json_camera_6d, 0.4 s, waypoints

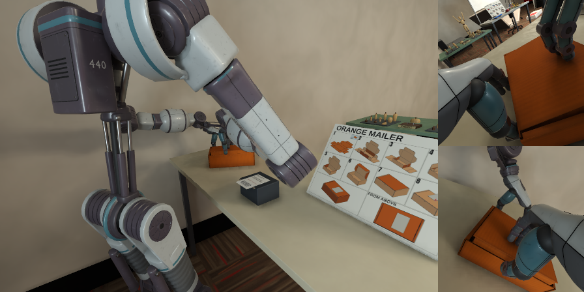R 35 13 1224, 9 90 42, 1 -42 91, 48, tips 21 24 153, 30 92 155, 6 93 155. L 31 27 1406, 22 97 11, -98 22 2, 80, tips 22 -7 153, 30 -108 155, 6 -108 154. Base. Camera 481, -9 -95 -29
{"right": {"position": [0.035, 0.013, 1.224], "rotation": [-0.996, 0.075, 0.049, 0.013, -0.420, 0.907], "gripper": 0.048, "thumb": [0.021, 0.024, 0.153], "index": [0.030, 0.092, 0.155], "middle": [0.006, 0.093, 0.155]}, "left": {"position": [0.031, 0.027, 1.406], "rotation": [0.004, 0.116, -0.993, -0.976, 0.218, 0.022], "gripper": 0.080, "thumb": [0.022, -0.007, 0.153], "index": [0.030, -0.108, 0.155], "middle": [0.006, -0.108, 0.154]}, "base": [0.000, 0.000, 0.000]}

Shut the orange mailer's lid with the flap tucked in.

{"right": {"position": [0.034, 0.028, 1.221], "rotation": [-0.996, 0.075, 0.049, 0.024, -0.311, 0.950], "gripper": 0.048, "thumb": [0.021, 0.024, 0.153], "index": [0.030, 0.093, 0.155], "middle": [0.006, 0.092, 0.155]}, "left": {"position": [0.031, 0.027, 1.406], "rotation": [0.004, 0.115, -0.993, -0.976, 0.218, 0.021], "gripper": 0.081, "thumb": [0.022, -0.007, 0.153], "index": [0.030, -0.108, 0.155], "middle": [0.006, -0.106, 0.154]}, "base": [0.000, 0.000, 0.000]}
